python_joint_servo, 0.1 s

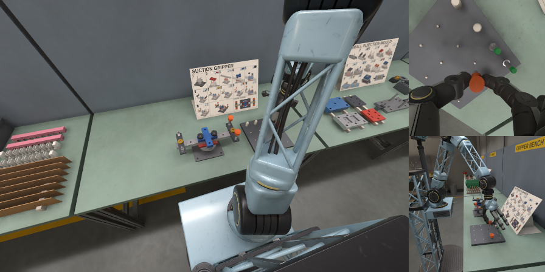R joints 17 20 -28 122 15 38 -8, 466 -353 114, 4 -4 -100, 68 -73 6, 13, tips 0 -20 174, 30 115 165, 0 16 176, -30 115 165. Torso joints 463. Base. Head -17 54. Camera 10 182 755, 56 -17 -81, -29 -96 0
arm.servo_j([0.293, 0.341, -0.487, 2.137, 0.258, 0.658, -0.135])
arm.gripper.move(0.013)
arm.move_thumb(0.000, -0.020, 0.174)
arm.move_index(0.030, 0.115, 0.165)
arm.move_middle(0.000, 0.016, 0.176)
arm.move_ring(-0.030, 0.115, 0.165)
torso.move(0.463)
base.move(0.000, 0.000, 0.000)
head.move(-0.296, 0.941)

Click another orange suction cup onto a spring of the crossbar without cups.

arm.servo_j([0.213, 0.266, -0.516, 2.114, 0.184, 0.750, -0.024])
arm.gripper.move(0.000)
arm.move_thumb(0.000, 0.001, 0.165)
arm.move_index(0.030, 0.107, 0.170)
arm.move_middle(0.000, -0.015, 0.160)
arm.move_ring(-0.030, 0.107, 0.170)
